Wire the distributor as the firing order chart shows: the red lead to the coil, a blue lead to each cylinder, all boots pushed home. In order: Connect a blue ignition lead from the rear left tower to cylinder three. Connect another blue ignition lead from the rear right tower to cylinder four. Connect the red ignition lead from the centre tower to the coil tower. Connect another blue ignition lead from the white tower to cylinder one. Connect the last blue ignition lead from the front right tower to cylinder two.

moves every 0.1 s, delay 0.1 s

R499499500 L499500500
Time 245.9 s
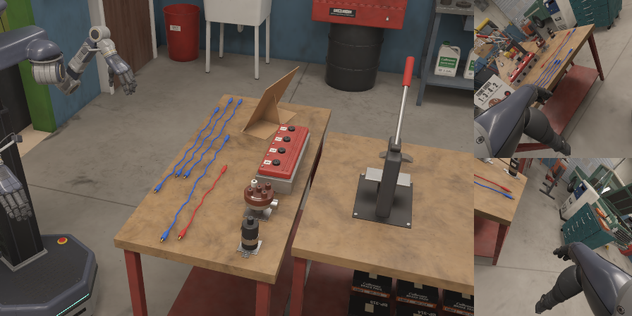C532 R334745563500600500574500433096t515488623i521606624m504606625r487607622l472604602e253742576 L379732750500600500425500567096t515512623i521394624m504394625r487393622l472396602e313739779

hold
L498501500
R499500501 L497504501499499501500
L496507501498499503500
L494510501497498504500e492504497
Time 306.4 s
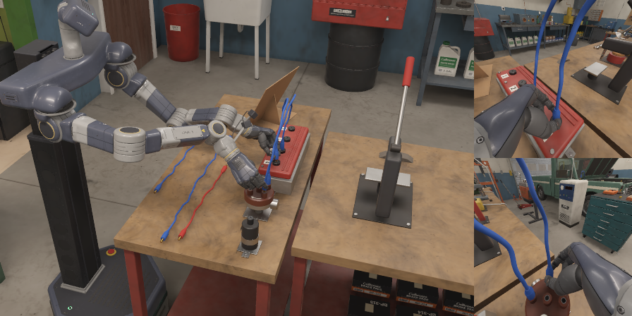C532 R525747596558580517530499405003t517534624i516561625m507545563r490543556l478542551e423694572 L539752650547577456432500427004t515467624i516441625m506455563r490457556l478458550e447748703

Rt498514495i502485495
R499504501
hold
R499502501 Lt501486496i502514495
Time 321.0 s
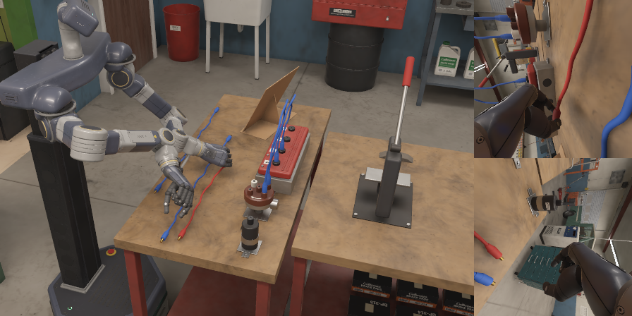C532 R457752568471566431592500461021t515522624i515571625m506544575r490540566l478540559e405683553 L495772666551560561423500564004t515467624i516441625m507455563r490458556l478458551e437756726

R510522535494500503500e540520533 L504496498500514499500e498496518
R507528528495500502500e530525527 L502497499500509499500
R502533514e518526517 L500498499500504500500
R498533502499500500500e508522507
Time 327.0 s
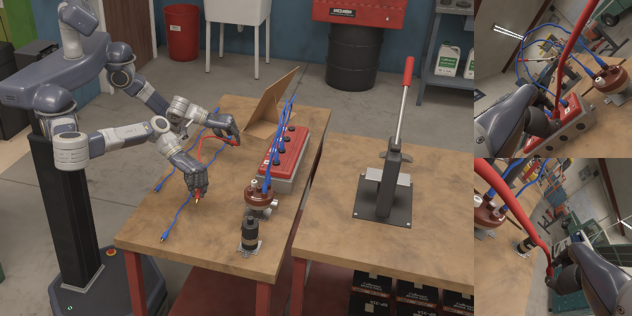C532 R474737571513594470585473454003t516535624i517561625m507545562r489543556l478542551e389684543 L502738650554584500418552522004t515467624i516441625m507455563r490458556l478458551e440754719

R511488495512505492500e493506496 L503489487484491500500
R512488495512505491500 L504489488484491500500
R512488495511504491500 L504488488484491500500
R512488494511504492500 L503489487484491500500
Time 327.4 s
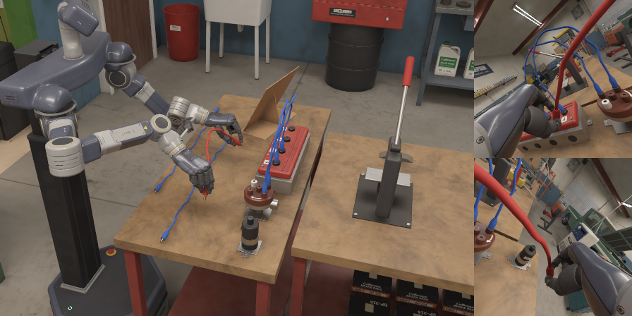C532 R480732569525596488577472442003t516535624i517561625m507545562r489543556l478542551e385687541 L504733642554583486416554494004t515467624i516441625m507455563r490458556l478458551e442753711

R512488495511504492500 L503489487484491500500
R512489495511505492500 L504489487484491501500
R511492495511505492500e499509499 L504490488484491501500
R512495494512506493500 L504493486485490501500
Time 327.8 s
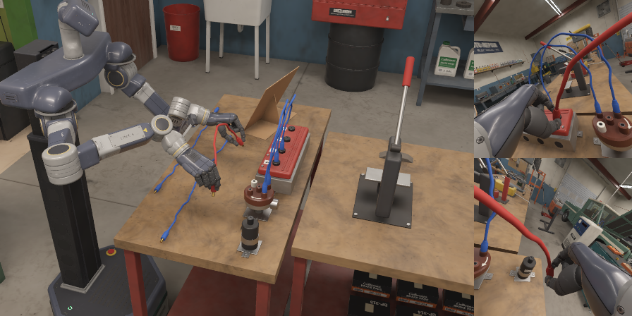C532 R486728567535594500570474433003t516535624i517561625m507545562r489543556l478542551e383691540 L506729637555579475417549472004t515467624i516441625m507455563r490458556l478458551e443751703

R514499494512506494500 L504497483487488503500
R515503495512506495500 L505502481488487505500
R515505494512507496500 L506504480488487505500
R515504494512507495500t503514496i501485495 L506505480489487506500e504484473
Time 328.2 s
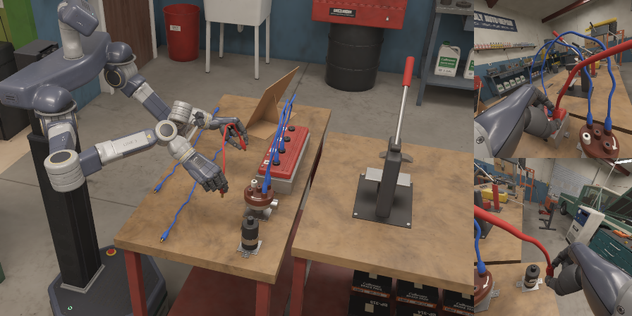C532 R493729564542590514561483423003t516535624i517561625m507545562r489543556l478542551e385698541 L509729628555578470422536449004t515467624i516441625m507455563r490458556l478458551e444747691

R515504495512507495500 L506505480489487506500
R514504495512507495500e509510504 L505505480489486506500
R514504495512507496500 L505506480489486506500
R514505495511506496500 L506505480489487506500
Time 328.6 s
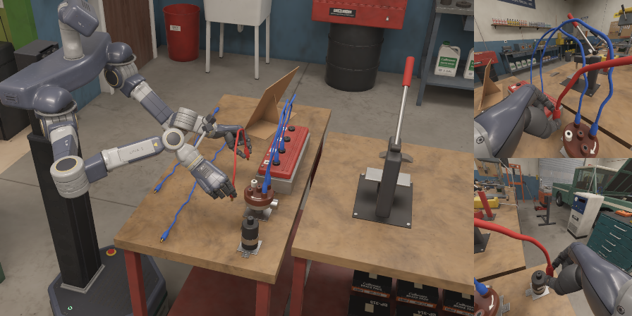C532 R500731561550583525552494415003t517534624i515561625m507545562r489543556l478542551e388703542 L511732618554578469432519429004t515467624i516441625m507455563r490458556l478458551e445739678

R515507496510505496500 L506505481489487506500
R514511498508504497500 L507509483490489505500
R513515501504503498500 L509514486493492504500
R513519502e511509507 L511519490496495502500
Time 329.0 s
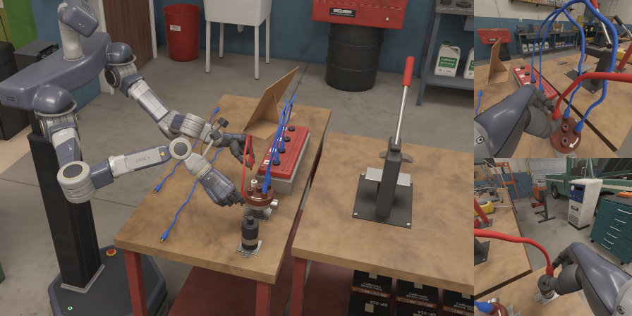C532 R507736560555577531546503411003t517534624i515561625m507545562r489543556l478542551e392709544 L515737610553578467444503417004t515467624i516441625m507455563r490458556l478458551e443732668

R512520502e511507507 L513523493
R510517503t500514495 L512522495499500500500
R507513503 L508516497
R503507502 L504509499
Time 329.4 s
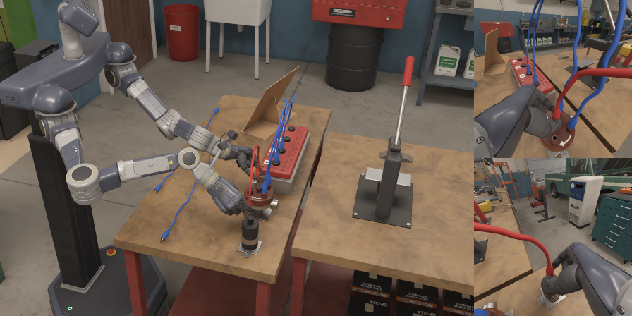C532 R512745560556577531546502411003t517535624i515561625m507545562r489543556l478542551e395712546 L521747606554578467446501416004t515467624i516441625m507455563r490458556l478458551e442730666

hold
R499499502
hold
hold
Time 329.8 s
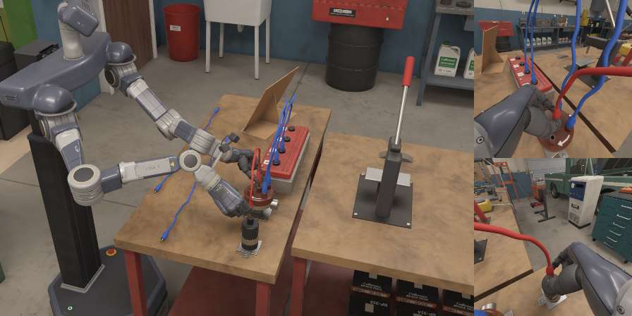C532 R512745560556577531546502411003t517534624i515561625m507545562r489543556l478542551e395712547 L521747606554578466446501416004t515467624i516441625m507455563r490458556l478458551e442730666

hold
hold
R500499502
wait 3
R499499500 L500500502
R499500500
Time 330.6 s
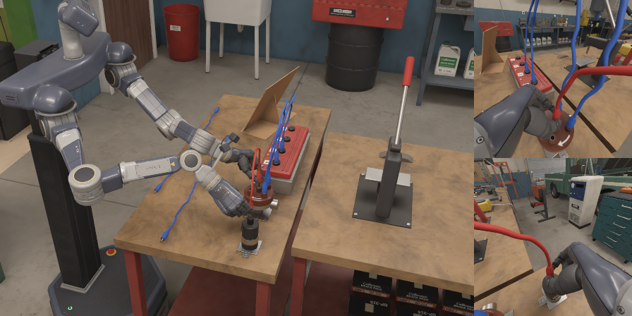C532 R512745561556577531546502411003t517534624i515561625m507545562r489543556l478542551e396712547 L521747606554578466446501416004t515467624i516441625m507455563r490458556l478458551e442730666

R499501500 L500501502
R499501500t500514495i503484494 L500501502
R499502500 L500502502
R499503501 L499502502
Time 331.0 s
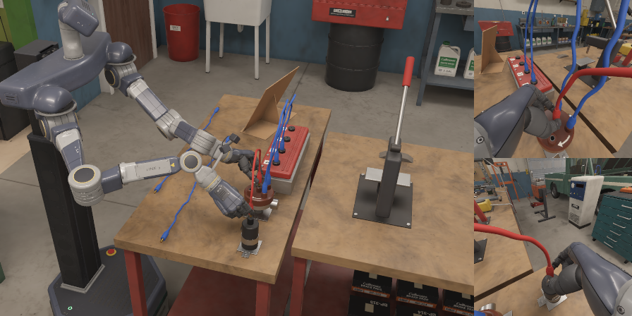C532 R512746560556577531546502411003t516534624i516561625m507545562r489543556l478542551e395713547 L521748606554578467446501416004t515467624i516441625m507455563r490458556l478458551e442730667

R499503502 L499503502
R499503502 L499503502
R499503502 L499503501
R499504501 L499503501
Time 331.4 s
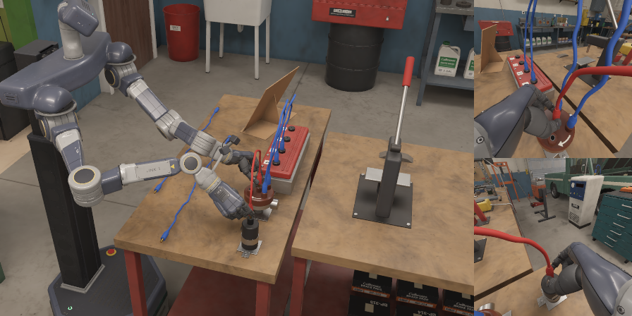C532 R512747560556577531546502411003t516534624i516560625m507545562r489543556l478542551e395714547 L521749607554577466446501416004t515467624i516441625m507455563r490458556l478458551e441731667

hold
hold
hold
R500504501t501523491i504478491m500500501 L500505501t501477491i504523490l500500501
